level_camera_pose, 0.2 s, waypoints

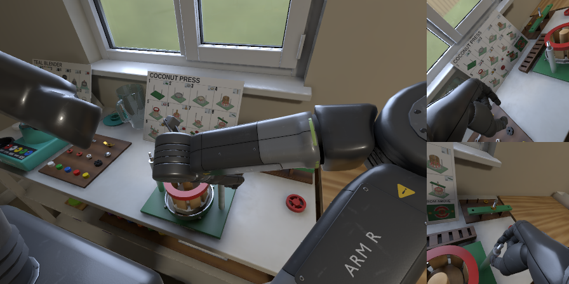R 6 399 329, -8 96 26, 92 -3 39, 4, tips 15 34 124, 15 61 125, 7 45 62, -10 43 56, -22 42 51. L -414 334 470, 0 100 0, -71 0 -71, 14, tips 15 -26 124, 15 -67 126, 7 -43 74, -10 -40 66, -22 -39 59. Base. Camera 1288, -2 64 77, 100 4 0
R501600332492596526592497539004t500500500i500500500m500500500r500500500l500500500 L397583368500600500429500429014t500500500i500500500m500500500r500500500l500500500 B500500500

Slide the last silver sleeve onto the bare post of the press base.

R502588332492596526592497539014t500492500i499508500m500499502r500499501l501499501 L397583368500600500429500429015t500501500i500499500m500500499r500499499l501500499
